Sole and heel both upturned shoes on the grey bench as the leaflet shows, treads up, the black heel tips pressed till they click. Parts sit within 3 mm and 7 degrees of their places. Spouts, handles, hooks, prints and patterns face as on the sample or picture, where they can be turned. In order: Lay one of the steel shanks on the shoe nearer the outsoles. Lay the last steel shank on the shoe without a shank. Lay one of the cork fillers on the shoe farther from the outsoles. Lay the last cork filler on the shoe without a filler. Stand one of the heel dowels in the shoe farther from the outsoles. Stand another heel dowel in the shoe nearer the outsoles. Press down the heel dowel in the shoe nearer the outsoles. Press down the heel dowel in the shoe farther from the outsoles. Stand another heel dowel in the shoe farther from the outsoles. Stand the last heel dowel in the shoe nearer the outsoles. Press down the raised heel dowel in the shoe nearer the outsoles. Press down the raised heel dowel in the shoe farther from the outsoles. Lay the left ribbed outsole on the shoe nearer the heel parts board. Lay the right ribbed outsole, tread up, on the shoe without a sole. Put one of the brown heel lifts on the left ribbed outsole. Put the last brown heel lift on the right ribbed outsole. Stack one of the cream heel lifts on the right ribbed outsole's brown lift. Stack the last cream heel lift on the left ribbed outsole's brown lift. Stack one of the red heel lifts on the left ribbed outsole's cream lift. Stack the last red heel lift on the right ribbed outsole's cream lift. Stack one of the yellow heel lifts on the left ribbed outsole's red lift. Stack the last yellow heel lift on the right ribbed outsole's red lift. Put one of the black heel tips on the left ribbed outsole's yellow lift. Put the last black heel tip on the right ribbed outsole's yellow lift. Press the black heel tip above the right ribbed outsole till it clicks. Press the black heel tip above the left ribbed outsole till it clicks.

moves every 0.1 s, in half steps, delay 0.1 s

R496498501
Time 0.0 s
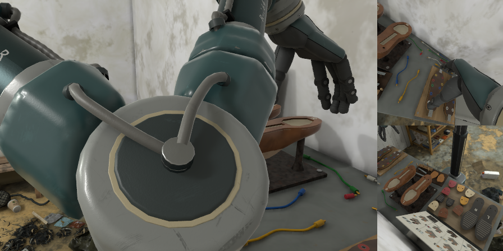C519 R541535365499600500594501533096t515488623i521606624m504606625r487607622l472604602e495527289

hold
Ri501500500r500489501l500498501
R498500502i502500500m501500500r500458494l502476507
Rm502500500r502437467l506446496
Rm502500500r503451448l507440468
Ri501500500r502479458l505464455
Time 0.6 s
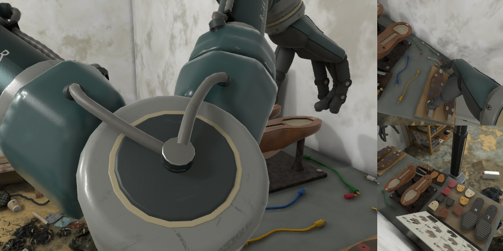C519 R541535365499600500594501533096t515488623i523606624m506606625r489542589l477548596e495527289

Rl501490466
Rl500501485
Rr500500498
Rr500500498l500501497 B501503501
Rr500500498 B502512504
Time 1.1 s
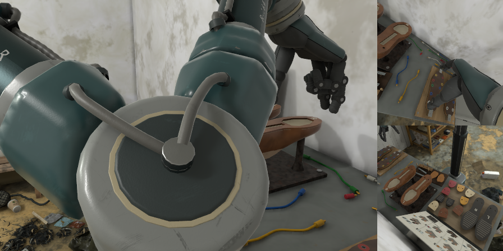C519 R541535365499600500594501533096t515488623i524605624m506606625r490539569l478539561e495527289

Rr500500498 B504525508
B507538513
Rr500501499l501500500 B509548516
Rr500501499 B510556519
B511562520
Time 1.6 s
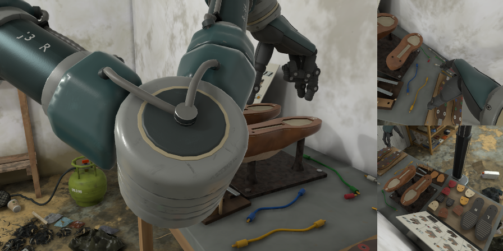C519 R538535389499600500593501537096t515488623i524605624m506606625r490540567l479539560e496527307

B511565521
B511565521
B510562521
B510557520
B509551517
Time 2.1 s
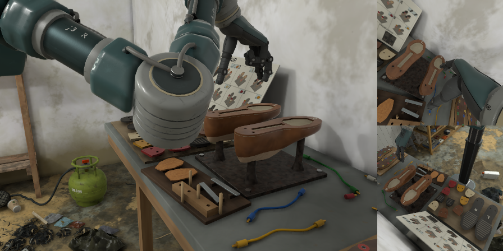C519 R528535437499600500589501545096t515488623i524605624m506606625r490540567l479539560e492527355

B507542514
B505531510
B504519507
hold
hold
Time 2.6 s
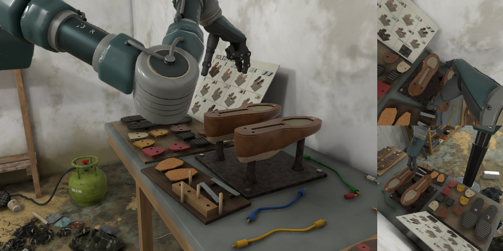C519 R522535456499600500588501548096t515488623i524605624m506606625r490540567l479539560e489527372

hold
hold
hold
hold
hold
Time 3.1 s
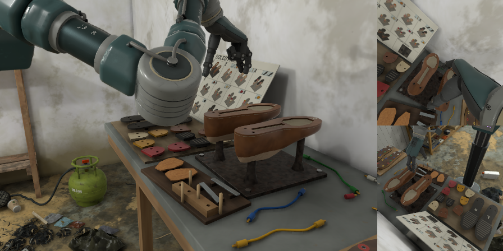C519 R523535455499600500588501548096t515488623i524605624m506606625r490540567l479539560e490527372

hold
hold
hold
R496500501i500498501
R489504496t500506501i500491501m500494500
R482510487t500511501i500486501m500488500
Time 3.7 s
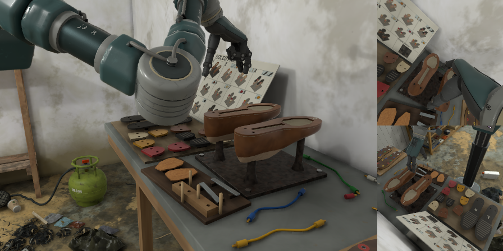C519 R523535455499600500588501548096t515488623i524605624m506606625r490540567l479539560e489527372

R467518473t500512501i500488500m500488500
R455530461500502498500t500513500i500490500m500488500
R442544447500504498500t500512500i500489500m500488500
R435554438502504498500t500513500i500489500m500488500
R431564431502504498500t500512500i500489500m500488500
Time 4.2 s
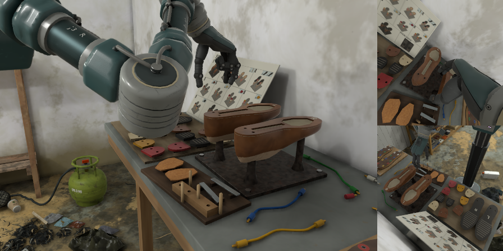C519 R512543445500600500589500546062t515508624i524583626m506586625r490540567l479539560e480529355

R437570428500504498500t500511500i500488500m500488500
R451576427500506500500t500510500i500487500m500488500
R465582429502506498500t500509500i500494500m500488500
R486588431502506498500t500509500i500495500m500495500
R505592436500504498500t500503500m500496500
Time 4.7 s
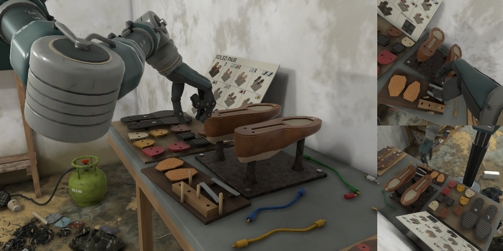C519 R500563425503600502591497542028t515524625i524567626m506567626r490540567l479539560e462513331

R527594443500504498500t500501500m500499500
R539590453500504498500t500504499i500497499m500496499r500500499
R541578465500504500500t500502500i500500499m500499500
R533564478502504500500e496522503
R518546489i500501500
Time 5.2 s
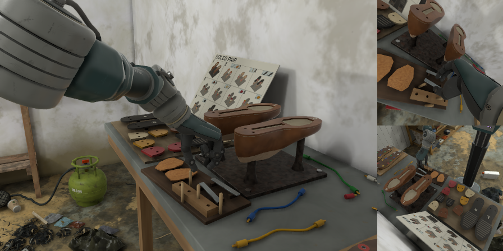C519 R508586412503600502592496539020t515529624i524564625m506564625r490540566l479539560e459510328

R508528497500500498500
R498514500
hold
hold
R498498502
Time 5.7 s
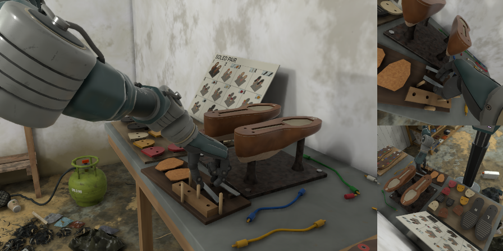C519 R510592411504600502592496538021t515528625i524564625m506564625r490540566l479539560e459513328

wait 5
R496498503
hold
hold
R498498500
hold
R498500500
R498510502
R501520504
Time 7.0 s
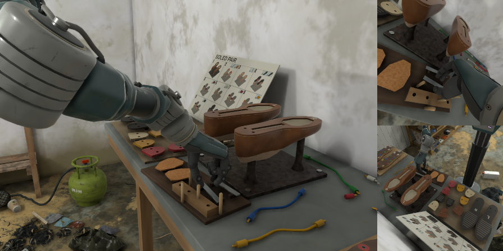C519 R510592412504600502592496538021t515528625i524564625m506564625r490540566l479539560e459513329

R501526504
R500524502
R498514500
hold
hold
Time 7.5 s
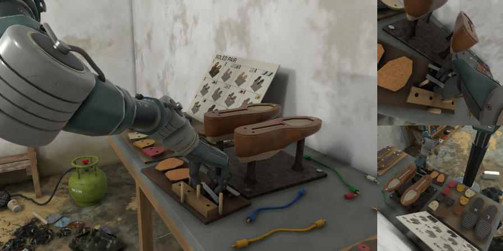C519 R510597412504600502592496538021t515529624i524564625m506564625r490540566l479539560e458518330

R498500500
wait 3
Rt500505500i500496501m500495500
hold
Rt500505500i500495500m500494500
Rt500505500i500493500m500494500
Rt499500500i500493500m500499500
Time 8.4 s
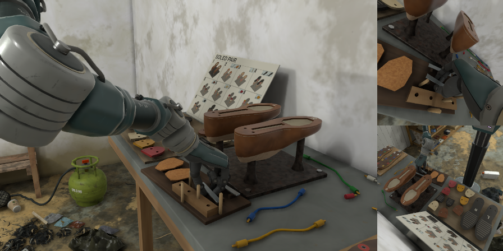C519 R510597412504600502592496538012t515533625i524560626m506559626r490540566l479539560e458518330

Rt500503499i500498499m500498499
Rt501508497i499498498m500497498r500500498l500500499
Rt501510497r500500497l500500497
Ri499497499m500496499r500500497
Ri499496499m500495498r500500497l501500497
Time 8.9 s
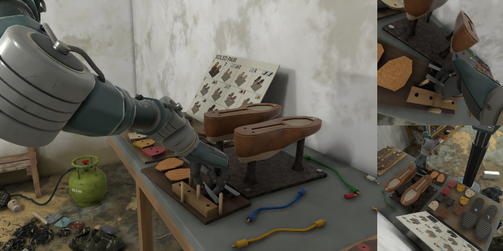C519 R510597412504600502592496538009t515534624i524559626m506558626r490540564l479539557e458518330

R498492502r500500497
R496484501r500500497l500500498
R496468501500496500500
R496448503498492498500r500501498l500501498
R499422506497480496500
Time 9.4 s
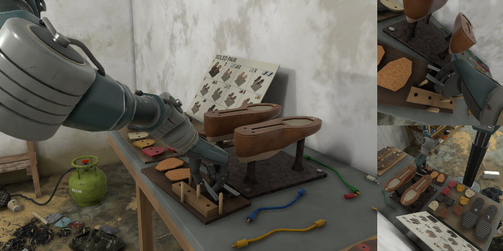C519 R510593412504600502592496540009t515534624i524558626m507558626r490540560l479540554e459513329

R500402510495468497500
R500392514493454495500r500502499
R502388522491446493500
R505392532491440493500
R509400541492438491500
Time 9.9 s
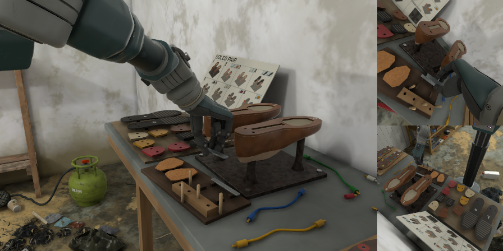C519 R511570415508600498574495567009t515534624i524558626m507558626r490542558l479541553e462491327

R515414552494438489500
R519426562494436489500e520642523
R521442574496434490500
R525458589498434488500
R527482597498436488500
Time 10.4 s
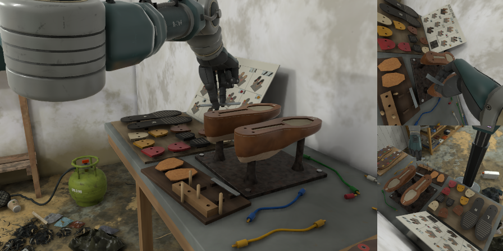C519 R516548428517598500527495596009t515534624i524558626m507558626r490542558l479541553e467512333

R530498602500436486500
R532516602502440487500
R531532596502446487500
R526544581502456489500
R519548562503468493500
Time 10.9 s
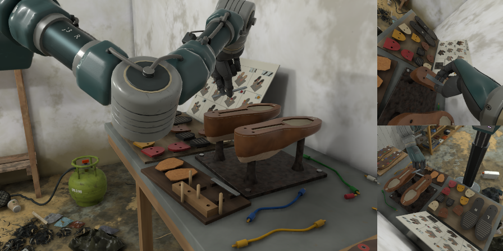C519 R526551458524596513467495594009t515534624i524558626m507558626r490542558l479541553e485532367

R513542538503480495500
R505530517
R501518506
hold
hold
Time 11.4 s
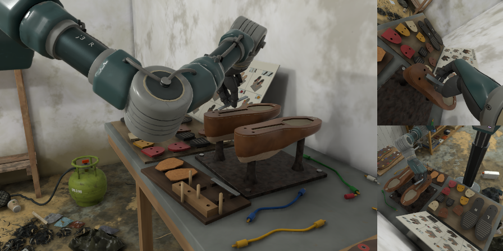C519 R529559465524595518455495589009t515534624i524558626m507558626r490542558l479541553e485535373

R498498500
hold
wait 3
R499504506502496498500
R499510508505492495500
R499510508
